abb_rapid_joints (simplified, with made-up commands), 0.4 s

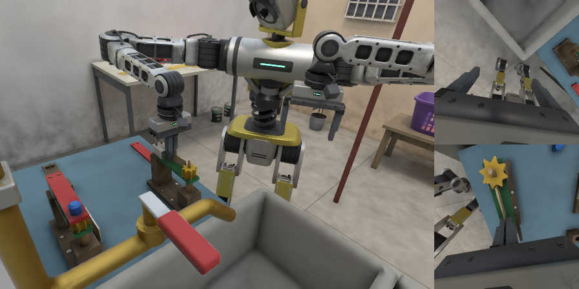R joints 98 66 -106 130 -93 81 6, 332 -239 154, 0 0 -100, 84 -54 0, 2. L joints 109 42 -88 131 -70 92 -91, 294 121 278, 0 0 -100, 0 -100 0, 110. Torso joints 421. Base. Camera 942 42 568, -85 -20 -49, -26 96 6
T_ROB_R: MoveAbsJ [97.8,65.8,-106.1,129.8,-93.1,81.1,6.4], v10, fine, tool0;
T_ROB_R: g_MoveTo 1.7;
T_ROB_L: MoveAbsJ [108.9,42.4,-88.1,130.9,-69.9,91.8,-90.9], v10, fine, tool0;
T_ROB_L: g_MoveTo 110.0;
Set_torso [421.0];
Set_base [0.0,0.0,0.0];

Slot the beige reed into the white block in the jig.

T_ROB_R: MoveAbsJ [96.5,65.6,-106.7,129.5,-94.5,80.0,6.5], v20, fine, tool0;
T_ROB_R: g_MoveTo 0.1;
T_ROB_L: MoveAbsJ [108.9,42.2,-88.1,130.8,-69.9,91.8,-90.8], v10, fine, tool0;
